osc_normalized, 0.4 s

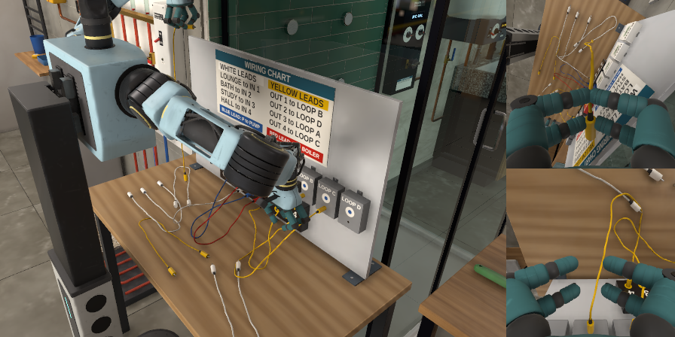R 355 -342 203, 4 0 -100, 0 100 0, 24, tips 19 -20 110, 19 20 109, -19 20 109, -19 -20 109. L 404 225 624, 2 -4 -100, 91 42 0, 0, tips 19 4 107, 19 -5 108, -19 -11 107, -19 11 107. Base. Camera -283 -987 884, 55 68 -49, 78 -63 1

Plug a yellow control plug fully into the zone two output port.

[0.000, 0.000, 0.000, 0.000, 0.000, 0.000, 0.56, 0.000, 0.000, 0.000, 0.000, 0.000, 0.000, 0.000, 0.000, 0.000, 0.000, 0.000, 0.000, 0.000, 0.000, 0.000, 0.000, 0.000, 0.000, 1.00, 0.000, 0.000, 0.000, 0.000, 0.000, 0.000, 0.000, 0.000, 0.000, 0.000, 0.000, 0.000, 0.000, 0.000, 0.000]
